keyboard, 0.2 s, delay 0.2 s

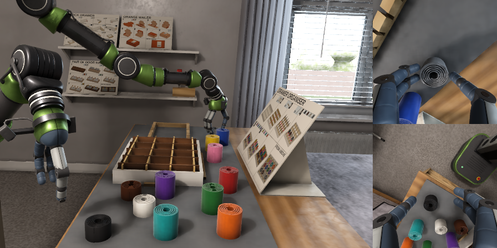R -250 277 588, -1 100 0, -61 0 79, 73, tips 0 -45 146, 12 44 146, -12 44 146. L 150 370 1423, 0 100 0, 81 0 58, 57, tips 0 38 145, 12 -37 146, -12 -37 147. Base. Camera 415, 1 24 97, 100 -4 0

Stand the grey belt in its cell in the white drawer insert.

L> a1 r1 x22 thumb 0 1 0 index 0 -1 0 middle 0 -1 0
